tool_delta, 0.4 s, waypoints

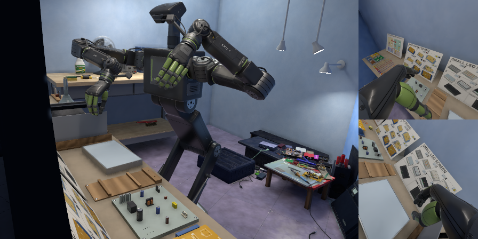R -335 320 1124, -7 99 -8, -39 -10 -91, 17, tips 16 31 124, 23 63 125, 6 63 125, -10 40 66, -21 39 59. L -54 126 878, -55 83 1, 1 -1 100, 96, tips 15 12 123, 21 -106 124, 4 -106 125, -13 -107 122, -28 -104 102. Base. Camera 513, 1 29 96, 100 -5 0

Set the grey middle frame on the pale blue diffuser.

R405461451504503460504t499498500i500501500m500502500r500500500l500500500 L500500500 B500500500
